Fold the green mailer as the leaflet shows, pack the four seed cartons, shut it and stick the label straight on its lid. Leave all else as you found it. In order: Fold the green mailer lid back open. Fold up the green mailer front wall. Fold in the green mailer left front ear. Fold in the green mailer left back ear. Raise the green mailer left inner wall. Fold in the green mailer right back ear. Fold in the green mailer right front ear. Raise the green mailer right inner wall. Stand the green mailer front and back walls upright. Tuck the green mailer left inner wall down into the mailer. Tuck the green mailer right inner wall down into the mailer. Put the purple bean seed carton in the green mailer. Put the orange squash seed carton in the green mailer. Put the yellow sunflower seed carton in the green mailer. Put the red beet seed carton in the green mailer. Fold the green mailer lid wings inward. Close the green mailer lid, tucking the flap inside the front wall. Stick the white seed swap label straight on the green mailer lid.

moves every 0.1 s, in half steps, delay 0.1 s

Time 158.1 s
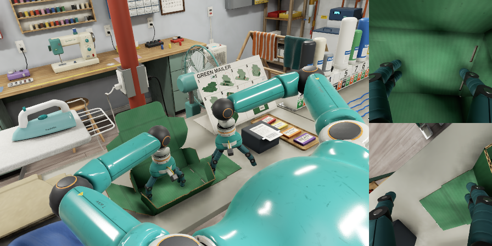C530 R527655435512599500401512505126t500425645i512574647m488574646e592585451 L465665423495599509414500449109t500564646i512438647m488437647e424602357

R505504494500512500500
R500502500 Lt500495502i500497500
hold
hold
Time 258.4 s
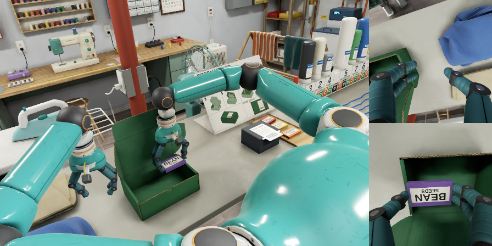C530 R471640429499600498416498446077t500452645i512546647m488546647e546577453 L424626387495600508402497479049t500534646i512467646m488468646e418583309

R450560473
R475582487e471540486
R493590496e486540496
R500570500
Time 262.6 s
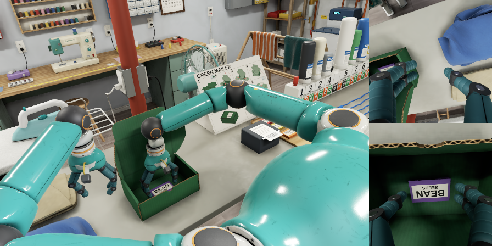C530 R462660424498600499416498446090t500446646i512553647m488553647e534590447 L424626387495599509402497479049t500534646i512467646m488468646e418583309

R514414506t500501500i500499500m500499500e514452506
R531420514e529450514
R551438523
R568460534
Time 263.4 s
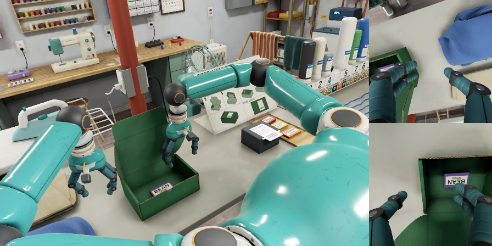C530 R484639435498600499416498446088t500447645i512552647m488552647e555577458 L424626387495599509402497479049t500534646i512467646m488468646e418583309

R586500545
R585498546
R586500545
R586500545499502498500e592490502
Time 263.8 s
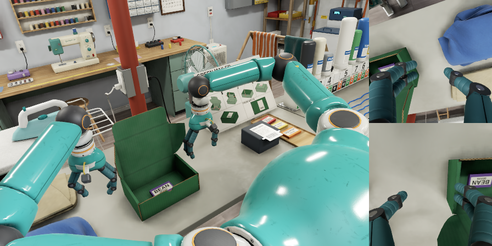C530 R503638446498600499416498446088t500447645i512552647m488552647e575576463 L424626387495599509402497479049t500534646i512467646m488468646e418584309

R585500546
R584500544
R584502544
R585498546500500500500
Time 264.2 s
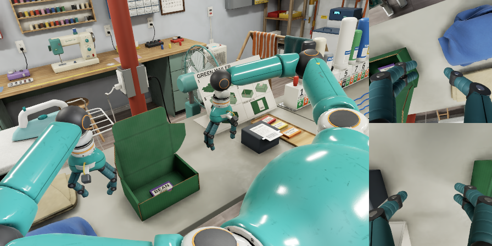C530 R522638456498600499415498447088t500447645i512552647m488552647e595575462 L424626387495599509402497479049t500534646i512467646m488468646e418584309

R586498545
R584500544
R584500544
R585500546500502500500
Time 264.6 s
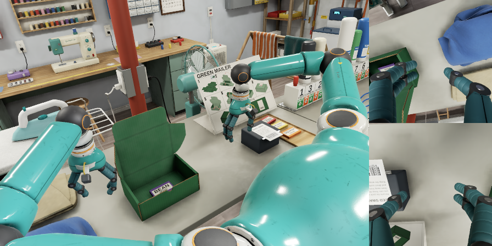C530 R541638466498600499415498447088t500447645i512552647m488552647e614575457 L424626387495599509402497479049t500534646i512467646m488468646e418584309

R585498546
R585498546
R585500546
R584500544
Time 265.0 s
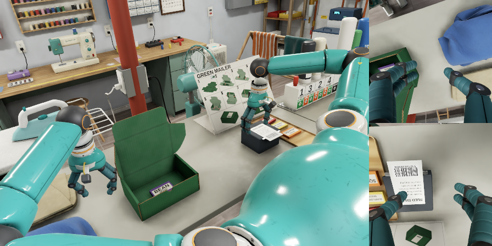C530 R559638476498600499415498447088t500447645i512552647m488552647e629573449 L424626387495599509402497479049t500534646i512467646m488468646e418584309

R585500546
R585500546
R585498546
R585498546500502500500e526502476
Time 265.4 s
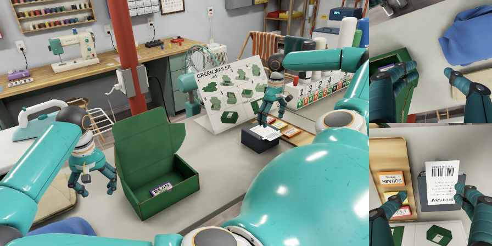C530 R578638486498600499415498447088t500447645i512552647m488552647e637572442 L424626387495599509402497479049t500534646i512467646m488468646e418584309

R583502546
R580506545
R579524541
R567548536
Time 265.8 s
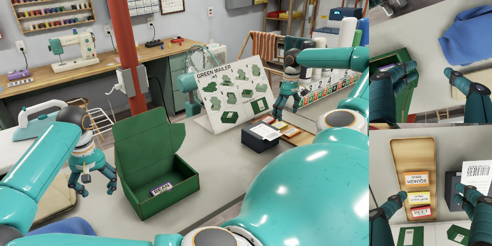C530 R597639496498600499415498448088t500447645i512552647m488552647e642572437 L424626387495599509402497479049t500534646i512467646m488468646e418584309

R547548526
R520524511
hold
R499500498
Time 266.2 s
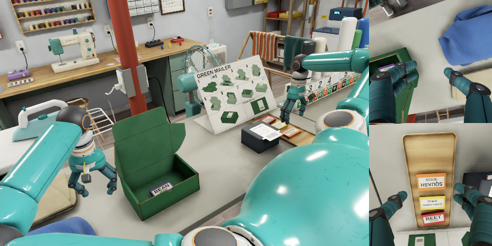C530 R605646501499600499415498448088t500447645i512552647m488552647e642572437 L424626387495599508402497479049t500534646i512467646m488468646e418584309

hold
R500520500t500501500
R499556498t500507500i500496500m500495500
R498572499t500501500i500500499m500499500 L500500500
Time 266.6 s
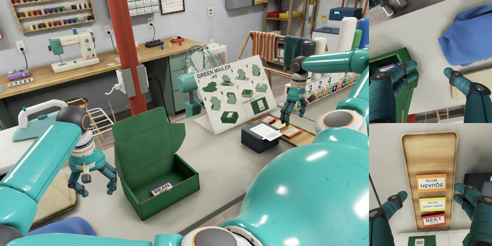C530 R605650501499600499415499448088t500448645i512552647m488552647e642572437 L424626387495599509402497479049t500534646i512467646m488468646e418583309

R500564500t500507500i500495500m500494500
R500544500t500497500i500501500m500501500
R500526500t500503500i500496500m500496500
R500516500t500497500i500501500m500502500
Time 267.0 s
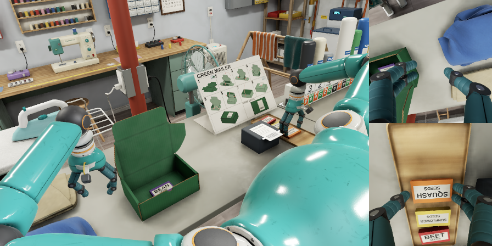C530 R605662500499600499415498448081t500451646i512549647m488549647e639574441 L424626387495599508402497479049t500534646i512467646m488468646e418584309

R500512500
R502512499
hold
hold
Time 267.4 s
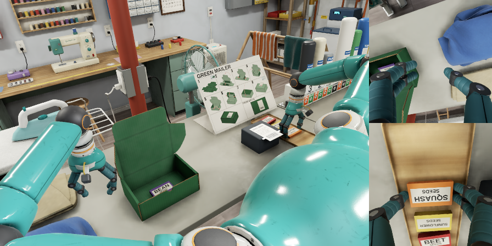C530 R605664500499600499415499448083t500450646i512550647m488550647e639574441 L424626387495599509402497479049t500534646i512467646m488468646e418583309

Rt500504500i500496500m500497500
Rt500511500i500489500m500489500
Ri500489500
Rt500502500i500501500m500501500
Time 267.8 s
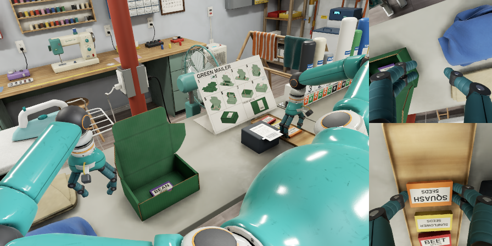C530 R605664500499600499415499448078t500451645i512546647m488546647e639574441 L424626387495599509402497479049t500534646i512467646m488468646e418583309

Rt500505500i500499500m500500499
Rt500509500i500496500m500497500
Rt500510500i500494500m500494500
Rt500511500i500492500m500493500
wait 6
R498500501
R498490501
R498478501
R500470500501500502500
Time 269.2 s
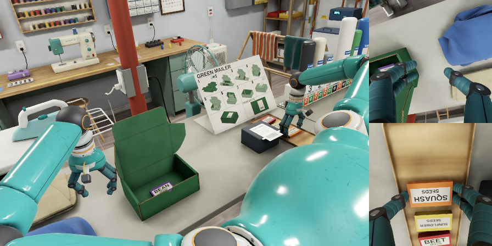C530 R605664500499600499415499448077t500453646i512547647m488547647e639574441 L424626387495599508402497479049t500534646i512467646m488468646e418584309

R500472500
R502482499
hold
R500500500
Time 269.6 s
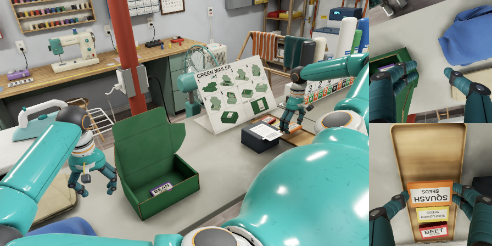C530 R605658500498600499415498448077t500453646i512547647m488547647e640573439 L424626387495599509402497479049t500534646i512467646m488468646e418583309

hold
R500494500
R495458497
R488420493
R470412484
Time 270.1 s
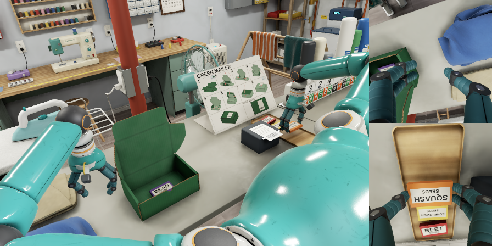C530 R604654500498600499415498448077t500453646i512547647m488547647e641572439 L424626387495599508402497479049t500534646i512467646m488468646e418584309

R450426473
R433452466
R421476459
R414494455498498499500
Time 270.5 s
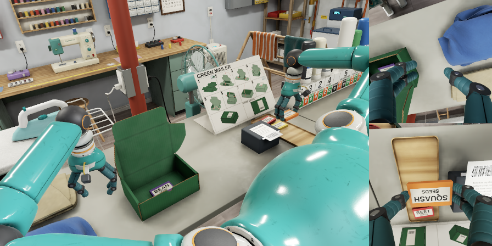C530 R594639495498600500415498448077t500453646i512547647m488547647e642571437 L424626387495599509402497479049t500534646i512467646m488468646e418583309

R414500455
R413502453
R411500453
R411500453
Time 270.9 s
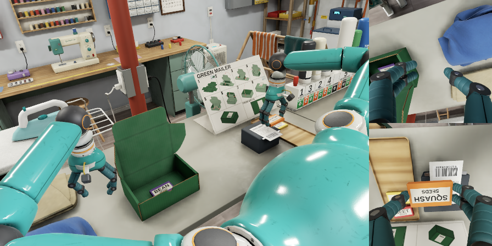C530 R575638485499600499415498447077t500453646i512547647m488547647e637572442 L424626387495599508402497479049t500534646i512467646m488468646e418583309

R411500453
R411502453500500500500
R412502455e441502539
R411500453
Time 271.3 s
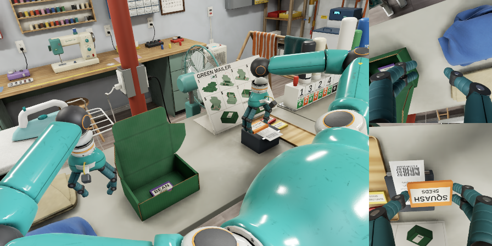C530 R556638474499600499415498447077t500453646i512547647m488547647e627574450 L424626387495599508402497479049t500534646i512467646m488468646e418583309

R411498453500498500500
R414502455
R411502453
R409500454
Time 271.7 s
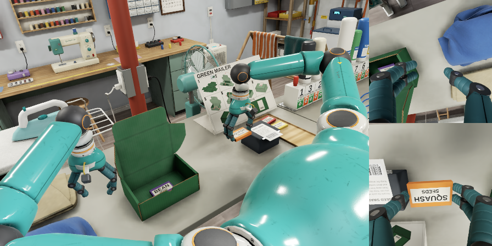C530 R536638464499600499415499447077t500453646i512547647m488547647e612575458 L424626387495599508402496479049t500534646i512467646m488468646e418584309

R412500455e412502520
R414500455e410494512
R412500455
R409500454
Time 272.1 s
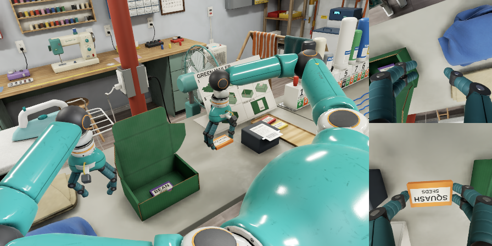C530 R516638453499600499415498447077t500453646i512547647m488547647e592575463 L424626387495599508402496479049t500534646i512467646m488468646e418584309

R411502453
R411500453
R412500455502498501500
R412500455e407498475
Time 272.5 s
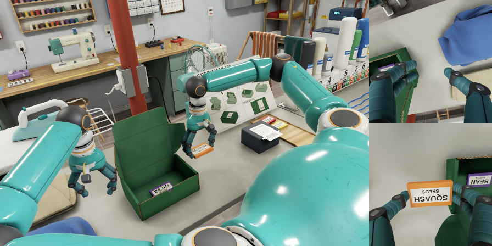C530 R496638443499600498415498447077t500453646i512547647m488547647e570576462 L424626387495599508402497479049t500534646i512467646m488468646e418583309

R411500453e407500469
R411500453e410504464
R413504453e410508458
R417520454e418512456
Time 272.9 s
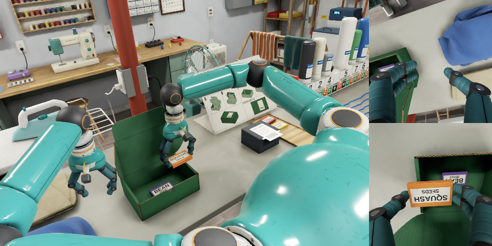C530 R477638432499600499416498446077t500453646i512547647m488547647e550577455 L424626387495600508402497479049t500534646i512467646m488468646e418584309

R427538459
R455566474
R483584492
R500574500
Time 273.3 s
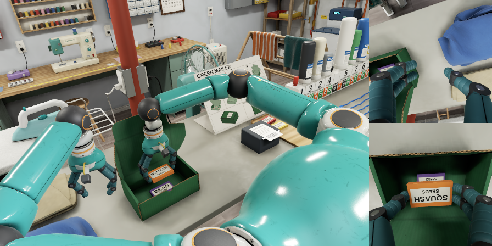C530 R462647424499600499416499446077t500453646i512547647m488547647e534582447 L424626387495599509402497479049t500534646i512467646m488468646e418584309

R502546501
R500528500
R500520500e498504499
R500510500
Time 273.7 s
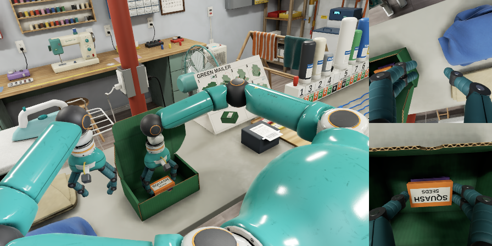C530 R462659424498600499416498446077t500453646i512547647m488547647e534589447 L424626387495599509402497479049t500534646i512467646m488468646e418584309

R500502500
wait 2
Rt500507500i500494500m500495500
Rt500502500i500498500m500498500
Rt500499500i500501500m500501500
Rt500498500i500502500m500502500
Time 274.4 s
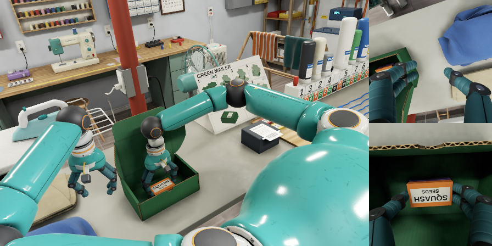C530 R462660424498600499416498446078t500452646i512547647m488547647e534589447 L424626387495599509402497479049t500534646i512467646m488468646e418584309

Rt500497500i500504500m500504500
Rt500496500i500504500m500505500
Rt500496500i500504500
hold
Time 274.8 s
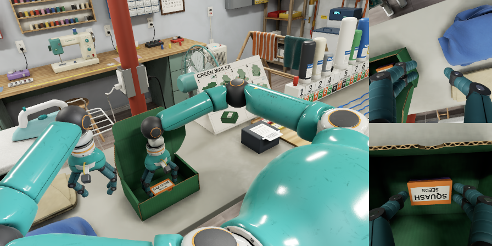C530 R462660424498600499416498446086t500448646i512551647m488551647e534589447 L424626387495599509402497479049t500534646i512467646m488468646e418584309

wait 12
R500498500
R500482500
R500458500
R504432501
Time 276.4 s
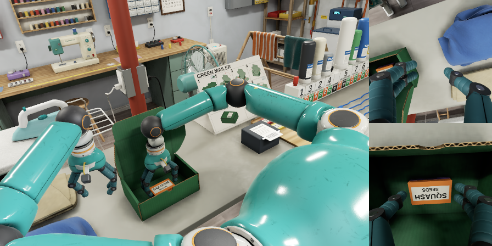C530 R462659424498600499416498446089t500446646i512553647m488553647e534588447 L424626387495599508402497479049t500534646i512467646m488468646e418584309

R512414507t500501500i500499500m500499500
R537420518
R563442529e560460532
R580470543e575476540
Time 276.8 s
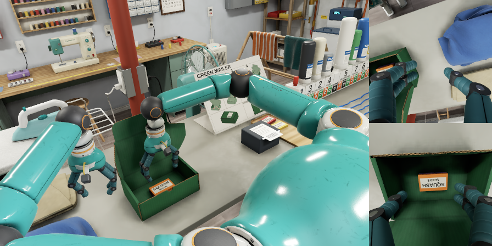C530 R466642426498600499416498446088t500447646i512552647m488552647e538580450 L424626387495599509402497479049t500534646i512467646m488468646e418584309

R582490553e583486540
R584500558
R582500557
R584500557
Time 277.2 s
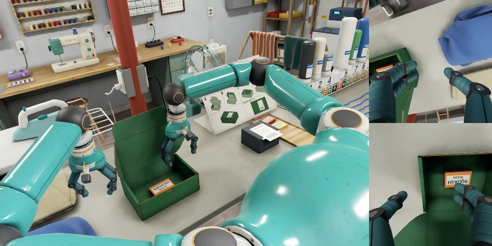C530 R483638437498600499416498446088t500447646i512552647m488552647e557576458 L424626387495599509402497479049t500534646i512467646m488468646e418584309

R584500557499500498500
R582500557
R582500557e588496507
R584500557e590492500
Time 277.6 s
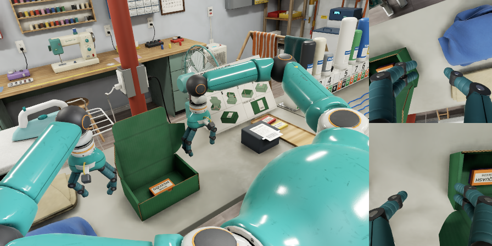C530 R501638449498600499416498446088t500447646i512552647m488552647e577577463 L424626387495599509402497479049t500534646i512467646m488468646e418584309

R581500555e586492495
R584500557
R582498557
R582498557500502500500
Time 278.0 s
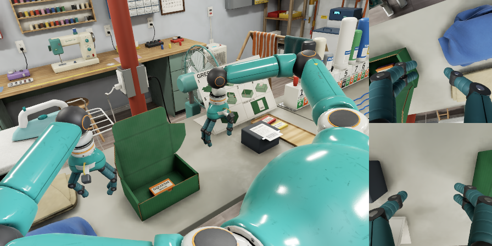C530 R520638462498600499416498446088t500447646i512552647m488552647e596576462 L424626387495600508402497479049t500534646i512467646m488468646e418584309

R582500557
R582500557500500500500
R580500558
R582498557
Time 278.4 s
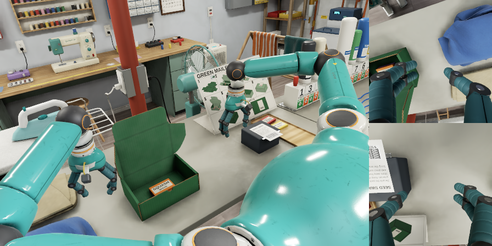C530 R538638475498600499415498447088t500447646i512552647m488552647e612575458 L424626387495599509402497479049t500534646i512467646m488468646e418583309

R582498557
R582500557
R582500559500500500500
R582500557
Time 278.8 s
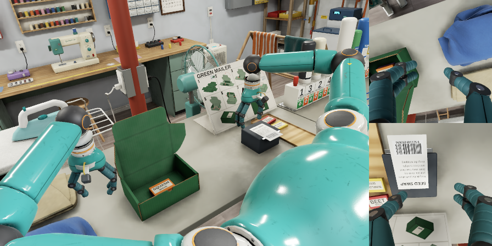C530 R556638488498600499416498446088t500447646i512552647m488552647e623575453 L424626387495599509402497479049t500534646i512467646m488468646e418583309

R582500557500502500500
R582498557
R582498557
R582504557
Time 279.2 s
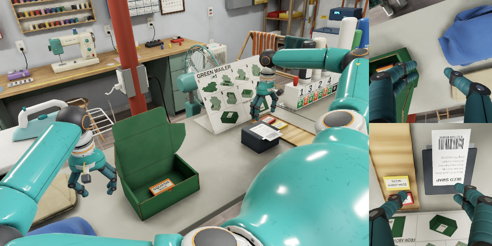C530 R574638501498600499415498447088t500447646i512552647m488552647e629574449 L424626387495599509402497479049t500534646i512467646m488468646e418583309

R577512556
R569534550
R558554541
R534540523
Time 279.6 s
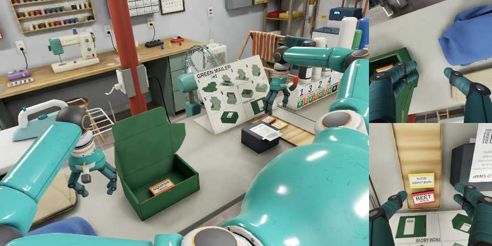C530 R591641513498600498415498447088t500447646i512552647m488552647e630575449 L424626387495599509402497479049t500534646i512467646m488468646e418583309

hold
hold
hold
R500500500
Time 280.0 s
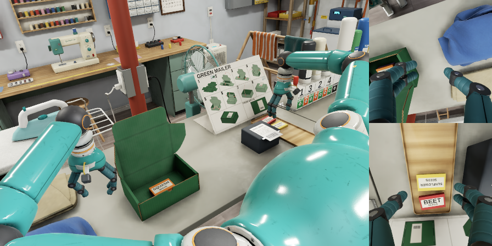C530 R596646516499600499415498447088t500447646i512552647m488552647e629577450 L424626387495599509402497479049t500534646i512467646m488468646e418583309

hold
R500520500t500501500m500499500
R499556498500502500500t500506500i500496500m500495500
R498574499t500502500i500499500m500499500
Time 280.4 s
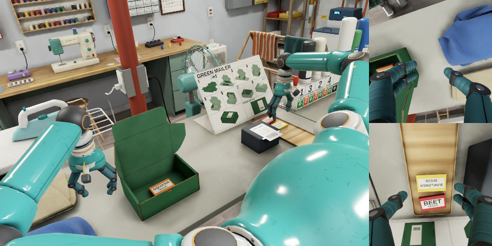C530 R596650516499600499415498447087t500448646i512552647m488552647e629577450 L424626387495599509402497479049t500534646i512467646m488468646e418583309

R500564500t500507500i500495500m500494500
R500542500t500499500i500500499m500501500
R500526500t500498500m500501500
R500516500i500502500
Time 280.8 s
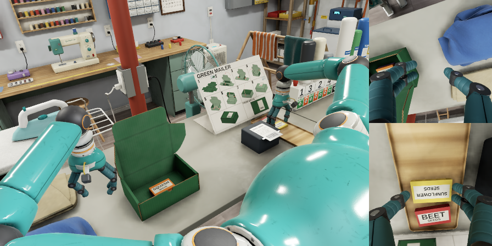C530 R595662515499600499415498448080t500452646i512549647m488548647e628580452 L424626387495599509402497479049t500534646i512467646m488468646e418583309

R501512502
R500510500
R500506500
hold
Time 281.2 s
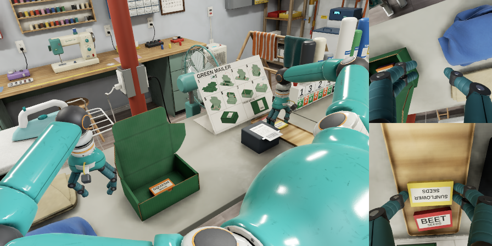C530 R595664516499600499415498448084t500449646i512550647m488550647e627581452 L424626387495599509402497479049t500534646i512467646m488468646e418583309

hold
Rt500505500i500496500m500496500
Rt500511500i500488500m500488500
hold
Rt500503500i500501500m500499500
Rt500506500i500499500m500499500
